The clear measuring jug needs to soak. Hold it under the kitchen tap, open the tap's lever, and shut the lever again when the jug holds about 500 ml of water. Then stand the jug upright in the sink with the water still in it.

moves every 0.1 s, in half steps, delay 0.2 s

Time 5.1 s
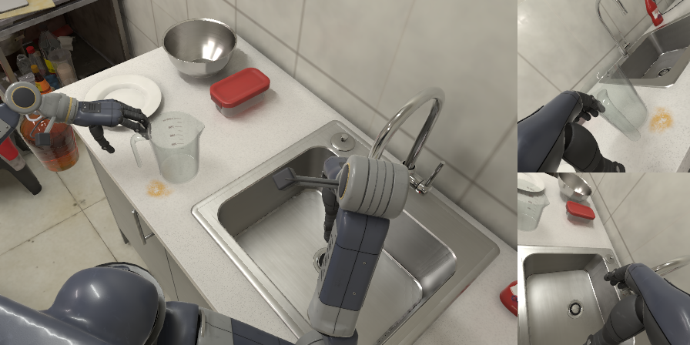C552 R537652352500600500510500599096t515488623i521606624m504606625r487607622l472604602e532667290 L431694424538592507410539483084t515503624i521404626m504403625r488403622l472403606e342684363

L491416508
L495408503500502500500e501446534
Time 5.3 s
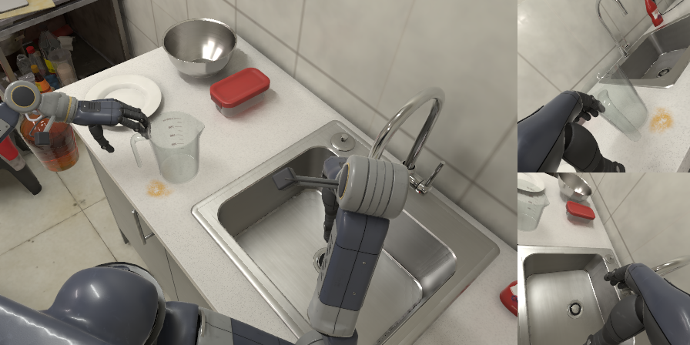C552 R537652352500600500510500600096t515488623i521606624m504606625r487607622l472604602e532667290 L431692424538592507409539483084t515503624i521404626m504403625r488403622l472403606e342683364

L518426484500512500500e512452530
L543456462500520500500e527470521
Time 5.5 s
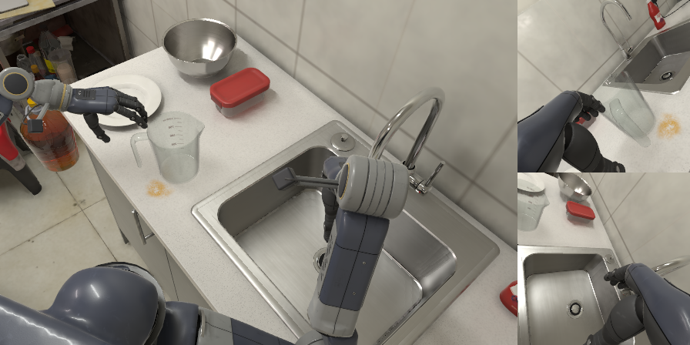C552 R537652352500600500510500600096t515488623i521606624m504606625r487607622l472604602e532667290 L430683426538592507410539483084t515503624i521404626m504403625r488403622l472403606e342679367

L548480459500520500500e530484514
L537492466500516500500
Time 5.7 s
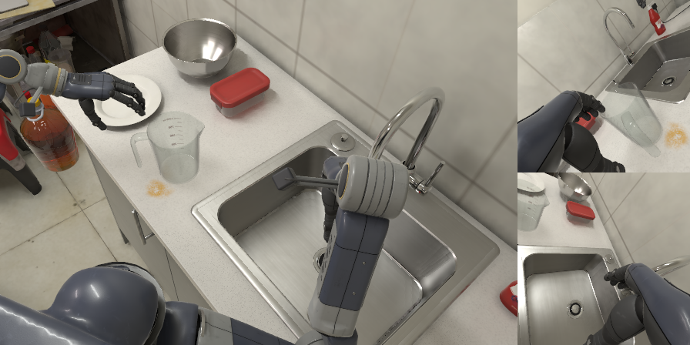C552 R536652352500600500510500600096t515488623i521606624m504606625r487607622l472604602e532667290 L432675424539592506409539487084t515503624i521404626m504403625r488403622l472403606e342673370

L518496481
L502498494
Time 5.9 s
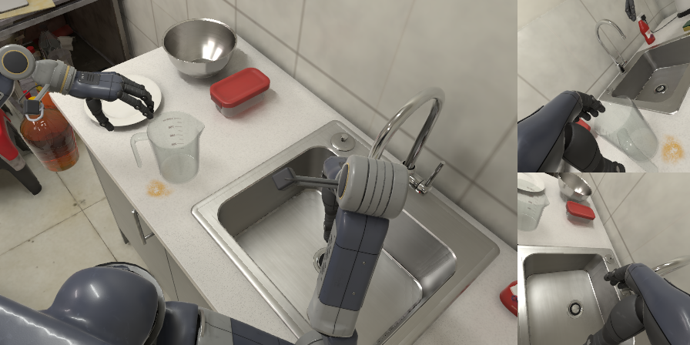C552 R537652352500600500510500599096t515488623i521606624m504606625r487607622l472604602e532667290 L438672420539592503408539494084t515503624i521404626m504403625r488403622l472403606e346672372

hold
hold
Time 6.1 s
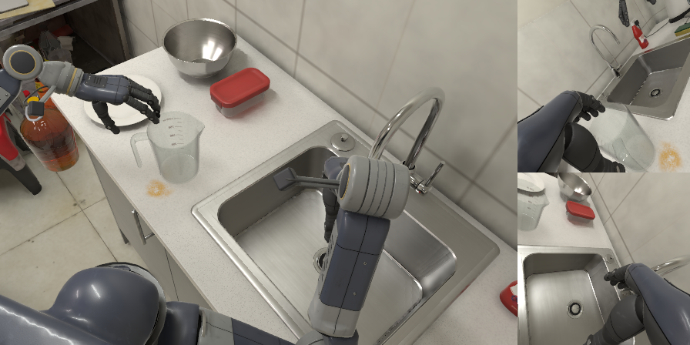C552 R537652352500600500510500599096t515488623i521606624m504606625r487607622l472604602e532667290 L440672417538592501408539497084t515503624i521404626m504403625r488403622l472403606e347671372

L498518499t500494500i500503500m500504500r500504500l500501501
L498538499t500493500i500504500m500505500r500505500l501502501
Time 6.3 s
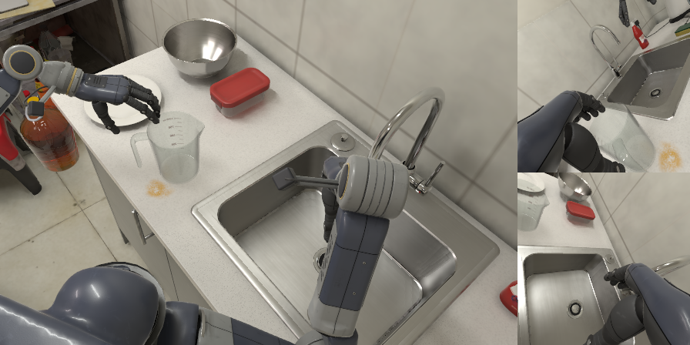C552 R536652352500600500510500599096t515488623i521606624m504606625r487607622l472604602e532667290 L440672418539592501408539497084t515503624i521404626m504403625r488403622l472403606e347671372

L497552498t500494500m500505500r500505500l501503501
L497554498t500494500i500503500m500505500r500505500l500505502
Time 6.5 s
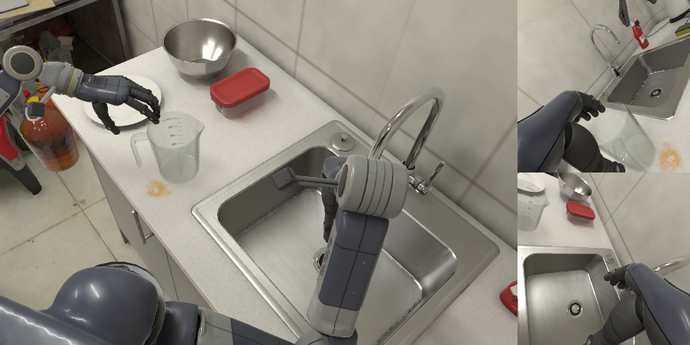C552 R537652352500600500510500600096t515488623i521606624m504606625r487607622l472604602e532667290 L440675418539592501408539497079t515500624i521406626m504406625r488405622l472403606e347674371

L497546498t500494500i500504500m500505500r500505500l500503501
L497532498t500494500m500505500r500505500l500506502
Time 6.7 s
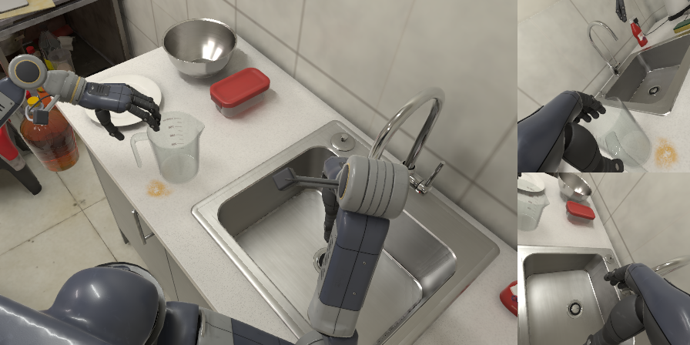C552 R537652352500600500510500599096t515488623i521606624m504606625r487607622l472604602e532667290 L440679418539592501408539497074t515497624i521408626m504408625r488408622l473405607e347675370

L497518498t500495500i500504500m500505500r500505500l500508501
L498510499t500495500i500504500m500505500r500505500
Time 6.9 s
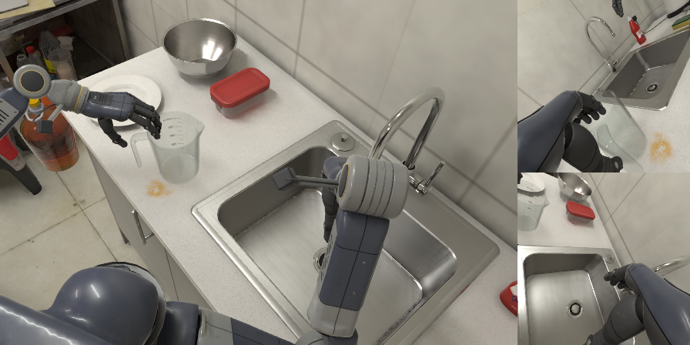C552 R537652352500600500510500599096t515488623i521606624m504606625r487607622l472604602e532667290 L440686418539592501408539497066t515492624i521410626m504412625r488412622l472408608e347679368

L498504499t500496500i500504500m500505500r500505500l500505500
Lt500496500i500504500m500505500r500505500l500498500
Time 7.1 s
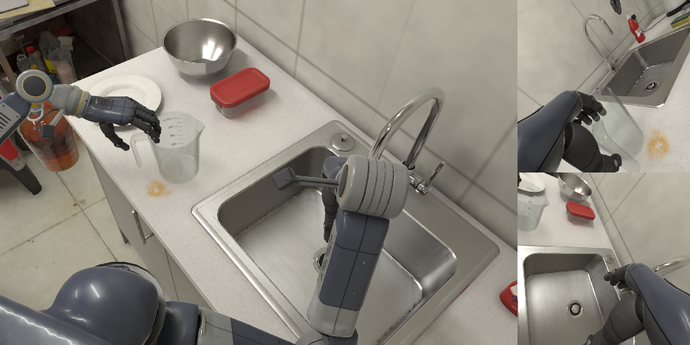C552 R537652352500600500510500599096t515488623i521606624m504606625r487607622l472604602e532667290 L440688417539592501408539497061t515489624i521413626m504415625r488415622l473414609e347680367

Lt500501500i500504500m500505500r500505500
L497500498i500504500m500505500r500505500
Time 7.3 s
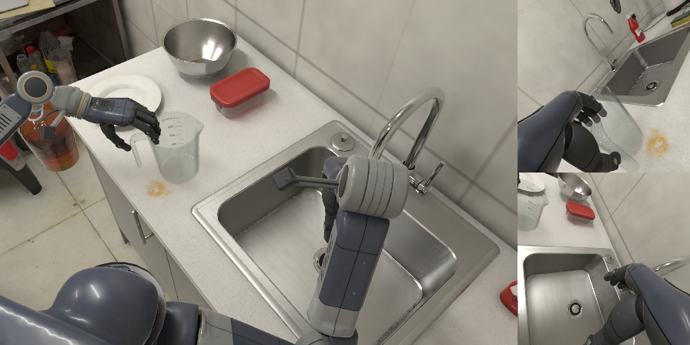C552 R537652352500600500510500599096t515488623i521606624m504606625r487607622l472604602e532667290 L440688418539592501408539497057t515488624i521415626m504417625r488417622l473416609e347680367

Li500499500m500505500r500505500
Lm500505500r500505500
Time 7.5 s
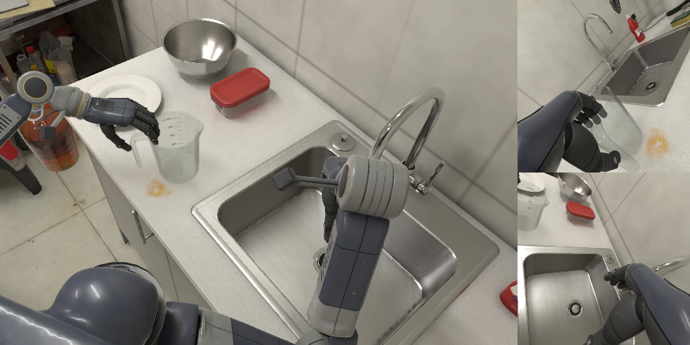C552 R537652352500600500510500599096t515488623i521606624m504606625r487607622l472604602e532667290 L440688418539592501408539497053t515487624i521416626m504420625r488420622l473413609e347680367

L498500499m500505500r500505500
Lm500505500r500499500
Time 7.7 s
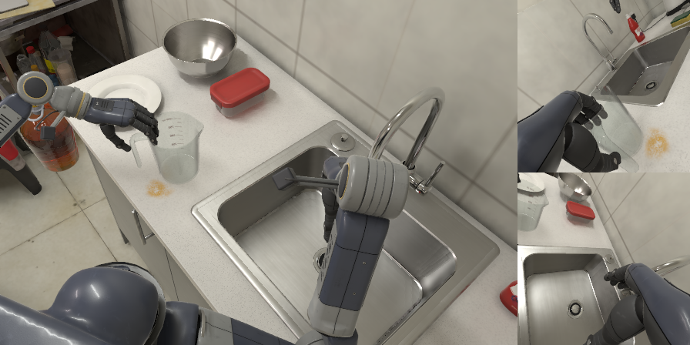C552 R537652352500600500510500599096t515488623i521606624m504606625r487607622l472604602e532667290 L440688418539592501408539497052t515488624i521418626m504424625r488423622l473413609e347680367

Lm500505500r500498500
L497500498t500491500i500503500m500502500r500501500
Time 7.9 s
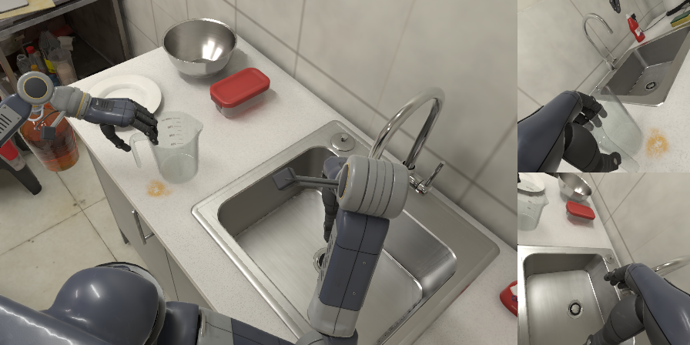C552 R537652352500600500510500600096t515488623i521606624m504606625r487607622l472604602e532667290 L440688418539592501408539497053t515489624i521416626m504427625r488426622l473413609e347680367

Lt501472496i500513499m500505498r500503499l500501500
Lt503457488i500522497m500510496r500505499l500502501
